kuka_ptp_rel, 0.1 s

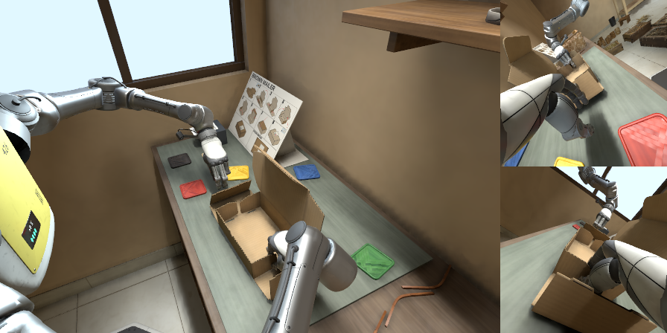R joints 43 48 -46 95 109 -62 -57, 584 -135 40, -10 28 -96, -3 96 28, 0, tips 18 48 133, 18 60 135, 7 48 68, -11 47 59. L joints 46 67 -55 109 109 -51 -51, 559 231 72, 0 -14 -99, -7 99 -14, 43, tips 14 -21 134, 25 -80 135, 7 -80 135, -11 -43 71. Torso joints 728. Base. Camera 362 -557 690, 31 76 -58, 91 -42 -6

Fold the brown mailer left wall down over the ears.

L: PTP_REL {A1 -0.88, A2 -0.90, A3 0.00, A4 -0.87, A5 -0.08, A6 0.48, A7 -1.07}
L: GRIP(43.3)
